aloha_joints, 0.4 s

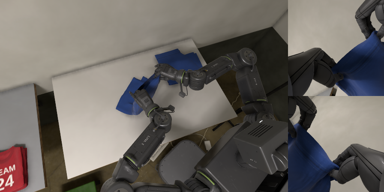R joints 98 42 -82 123 34 -63 72, 548 -31 347, 56 23 -80, 73 32 61, 1, tips 13 26 103, 18 40 105, 3 40 106, -11 38 102, -23 70 92. L joints 123 46 -107 132 35 -72 95, 529 95 347, 60 -7 -80, -79 10 -60, 0, tips 14 -27 103, 18 -39 104, 3 -38 105, -10 -38 102, -24 -73 93. Torso joints 687. Base. Camera 276 303 1080, 29 -27 -92, -67 -74 1
[2.139, 0.801, -1.866, 2.298, 0.614, -1.258, 1.650, 0.00, 0.014, -0.027, 0.103, 0.018, -0.039, 0.104, 0.003, -0.038, 0.105, -0.010, -0.038, 0.102, -0.024, -0.073, 0.093, 1.710, 0.739, -1.434, 2.152, 0.596, -1.102, 1.262, 0.01, 0.013, 0.026, 0.103, 0.018, 0.040, 0.105, 0.003, 0.040, 0.106, -0.011, 0.038, 0.102, -0.023, 0.070, 0.092, 0.687, 0.000, 0.000, 0.000]

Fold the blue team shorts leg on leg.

[2.218, 0.805, -1.912, 2.414, 0.704, -1.281, 1.698, 0.00, 0.018, -0.065, 0.080, 0.014, -0.015, 0.090, 0.005, -0.026, 0.097, -0.011, -0.038, 0.102, -0.023, -0.073, 0.093, 1.723, 0.792, -1.431, 2.280, 0.684, -1.161, 1.266, 0.00, 0.019, 0.065, 0.079, 0.014, 0.015, 0.090, 0.005, 0.026, 0.097, -0.011, 0.039, 0.102, -0.023, 0.070, 0.092, 0.686, 0.000, 0.000, 0.000]
